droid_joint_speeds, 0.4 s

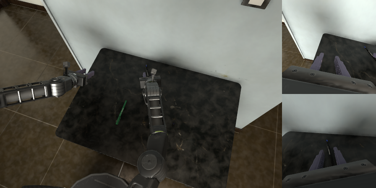R joints 18 87 51 43 105 -22 -2, 863 -72 40, 72 33 -61, 42 -91 -1, 34. L joints 35 47 40 99 60 -30 82, 730 231 117, 75 0 -67, 1 -100 0, 40. Torso joints 518. Camera 297 -273 1010, 40 18 -90, 33 -94 -4

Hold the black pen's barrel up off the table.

[-0.30, 0.42, 0.41, -0.84, 0.27, -0.15, -0.77, 0.69, 0.00, 0.00, 0.00, 0.00, 0.00, 0.00, 0.00, 0.64, 0.000]
